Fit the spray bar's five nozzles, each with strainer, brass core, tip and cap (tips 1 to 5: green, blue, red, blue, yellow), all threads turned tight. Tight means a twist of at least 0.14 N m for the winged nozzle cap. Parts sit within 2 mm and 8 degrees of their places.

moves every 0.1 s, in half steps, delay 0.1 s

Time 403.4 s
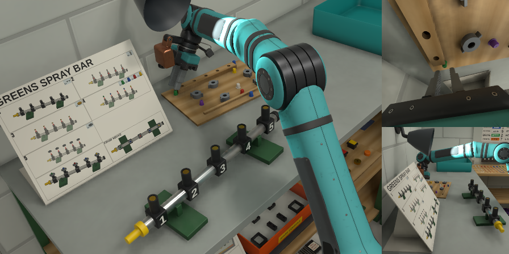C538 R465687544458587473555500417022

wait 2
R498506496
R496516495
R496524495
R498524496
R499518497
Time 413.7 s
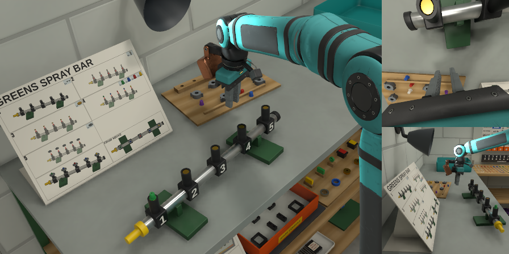C538 R513678502493600504434499425022

R577538633494534492500
R567538618495526493500
R551534590497516495500
R536530562
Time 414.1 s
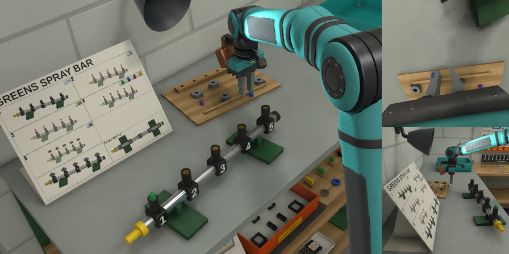C538 R525684523499600501420500440022

R520520534
hold
hold
hold
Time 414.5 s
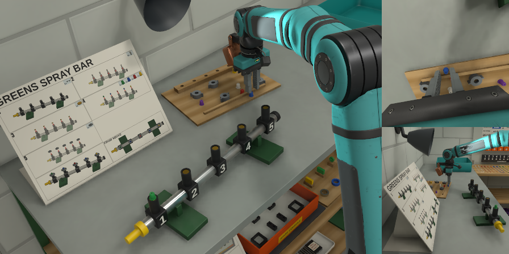C538 R530688531500600500418500443022

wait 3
R497498498
hold
hold
R498496496
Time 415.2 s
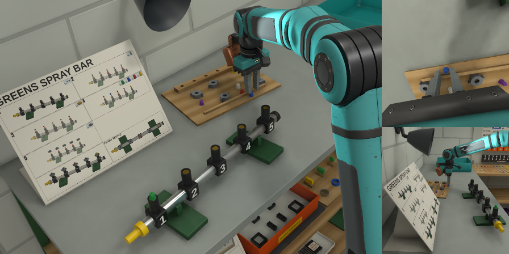C538 R530689532501600500418500443022

hold
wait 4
R499506497
R498514499
R500522500
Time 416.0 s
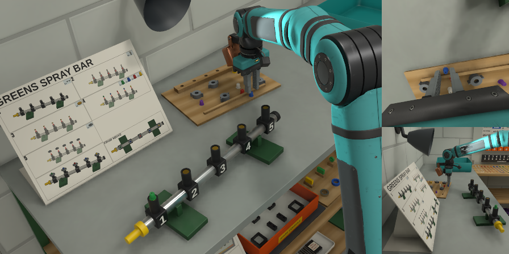C538 R529689531501600500418500443022

R500522500
R499516497
hold
R499500497
